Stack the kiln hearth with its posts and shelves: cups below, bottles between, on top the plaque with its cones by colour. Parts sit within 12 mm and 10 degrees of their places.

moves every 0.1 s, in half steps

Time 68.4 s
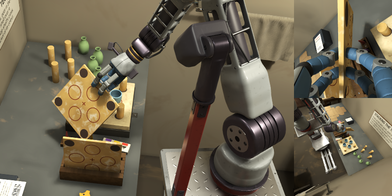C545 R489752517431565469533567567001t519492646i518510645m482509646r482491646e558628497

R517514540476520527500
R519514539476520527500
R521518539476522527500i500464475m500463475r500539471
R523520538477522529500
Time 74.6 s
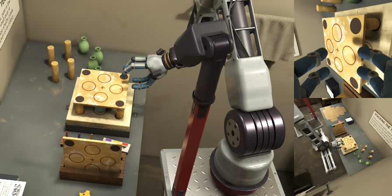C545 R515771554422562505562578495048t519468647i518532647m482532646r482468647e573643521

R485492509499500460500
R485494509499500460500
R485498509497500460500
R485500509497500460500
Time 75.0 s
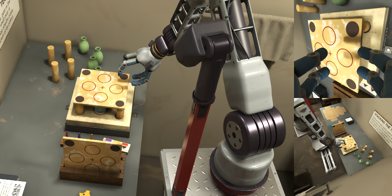C545 R513771555442582504581558495048t519468647i518532647m482532646r482468647e566636512

R486504511497500460500
R486506511497500462500
R485508509497500462500
R485510507497500460500
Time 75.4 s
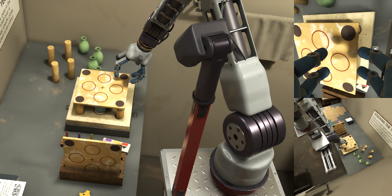C545 R511772557466594502594534494048t519468647i518532647m482532646r482468647e559636509

R485512509499498460500
R486514511499500460500
R487512508497500464500
R491512508499500470500
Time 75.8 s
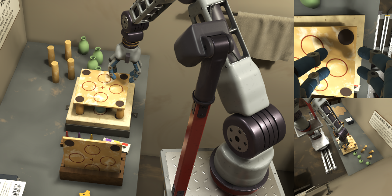C545 R508775559493600500600507494048t519468647i518532647m482532646r482468647e549641508

R497506505499500482500
hold
hold
hold
B502500501
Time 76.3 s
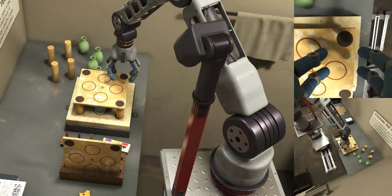C545 R508775560501600499600499494048t519468647i518532647m482532646r482468647e547644509

B508499503
B519497507
B532494511
B544492516
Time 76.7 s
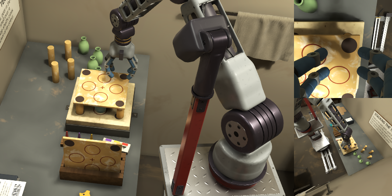C545 R505775565500600499600500496048t519468647i518532647m482532646r482468647e545644514

B554490519
B561488522
B565486524
B566484525
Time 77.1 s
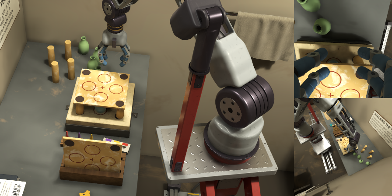C545 R498775580500600499600500501048t519468647i518532647m482532646r482468647e539644535

B565483525
B561484523
B555485520
B546486517
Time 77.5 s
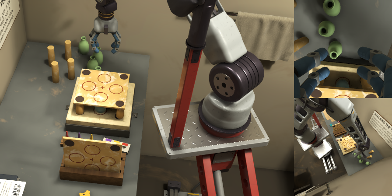C545 R488775601501600499600499509048t519468647i518532647m482532646r482468647e533644556

B535488513
B522492509
B510497504
hold
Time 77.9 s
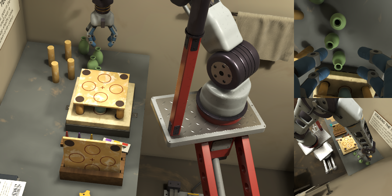C545 R484775609501600499599499511048t519468647i518532647m482532646r482468647e531644565

hold
hold
hold
hold
R498510509
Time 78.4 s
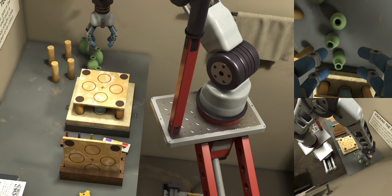C545 R484775609501600499599500511048t519468647i518532647m482532646r482468647e531644565

R494522521
R488540537
R484550548
R483560554
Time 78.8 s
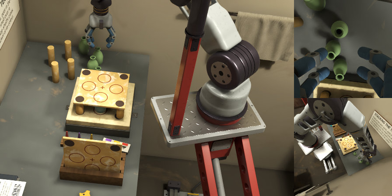C545 R482782616501600499599499511048t519468647i518532647m482532646r482468647e528651570

R483558552502500502500
R489548539
R492534524
R496518511
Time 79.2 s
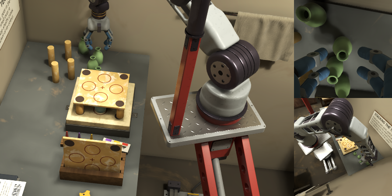C545 R480792624500600500599500511048t519468647i518532647m482532646r482468647e525662577

hold
hold
R500500500
R500502500
R500516500
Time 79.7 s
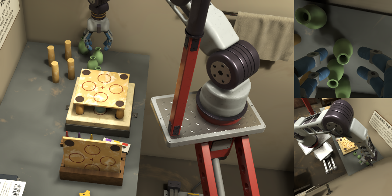C545 R480793624500600500599500511048t519468647i518532647m482532646r482468647e525663577

R500532498
R500552498
R500562498t500502500i500498500m500498500r500502500
R500558500t500505500i500495500m500495500r500505500
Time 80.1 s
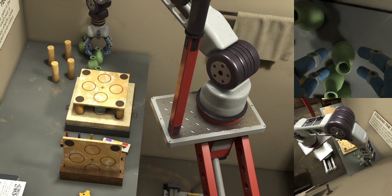C545 R479803624500600500599500511047t519468647i518532647m482532646r482468647e523669579

R500544500t500505500i500495500r500505500
R500524500t500505500i500494500m500495500r500505500
R500510500t500505500i500494500m500495500r500505500
Rt500505500i500494500m500495500r500505500
